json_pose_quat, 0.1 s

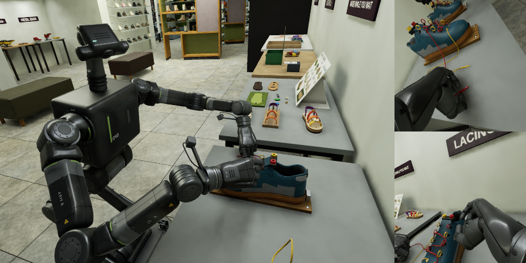R 610 -88 179, 24 82 -51, 91 -1 41, 5, tips 18 33 107, 18 62 108, 6 43 74, -10 40 66, -22 39 60. L 544 215 -5, 0 0 -100, -40 92 0, 6, tips 18 -32 106, 18 -62 107, 6 -44 74, -10 -40 66, -21 -39 59. Base. Camera 668 -660 607, -31 82 -47, 94 32 -6
{"right": {"position": [0.610, -0.088, 0.179], "rotation": [0.191, -0.545, -0.678, -0.455], "gripper": 0.005, "thumb": [0.018, 0.033, 0.107], "index": [0.018, 0.062, 0.108], "middle": [0.006, 0.043, 0.074], "ring": [-0.010, 0.040, 0.066], "little": [-0.022, 0.039, 0.060]}, "left": {"position": [0.544, 0.215, -0.005], "rotation": [0.001, 0.204, -0.979, 0.002], "gripper": 0.006, "thumb": [0.018, -0.032, 0.106], "index": [0.018, -0.062, 0.107], "middle": [0.006, -0.044, 0.074], "ring": [-0.010, -0.040, 0.066], "little": [-0.021, -0.039, 0.059]}, "base": [0.000, 0.000, 0.000]}

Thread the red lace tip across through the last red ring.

{"right": {"thumb": [0.017, 0.032, 0.106], "index": [0.018, 0.061, 0.108], "ring": [-0.010, 0.041, 0.066], "little": [-0.021, 0.039, 0.059]}, "left": {"gripper": 0.000, "thumb": [0.018, -0.037, 0.106], "index": [0.018, -0.058, 0.107]}}
